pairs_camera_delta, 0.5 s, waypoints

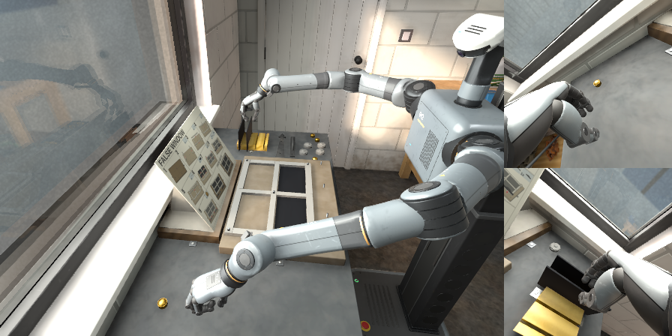R -8 -244 1421, 1 83 56, -99 -7 12, 18, tips 16 29 123, 25 64 125, 6 64 124, -13 40 67. L -104 340 727, -1 82 57, 99 -7 12, 33, tips 17 -22 123, 26 -72 125, 6 -71 125, -13 -40 67. Base. Camera 718, -1 -82 -57

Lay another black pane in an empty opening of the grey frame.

R: position x=-2 y=+28 z=+22 rotation rx=+0.4 ry=-0.2 rz=+0.2 grip=+1 thumb thumb_x=+0 thumb_y=+0 thumb_z=+0 index index_x=+0 index_y=+0 index_z=+0 middle middle_x=+0 middle_y=+0 middle_z=+0 ring ring_x=+0 ring_y=+0 ring_z=+0 | L: position x=+0 y=+1 z=+0 thumb thumb_x=+0 thumb_y=+0 thumb_z=+0 index index_x=+0 index_y=+0 index_z=+0 middle middle_x=+0 middle_y=-1 middle_z=+0 ring ring_x=+0 ring_y=+0 ring_z=+1 | base forward=+0 left=+0 turn_left=+0.0
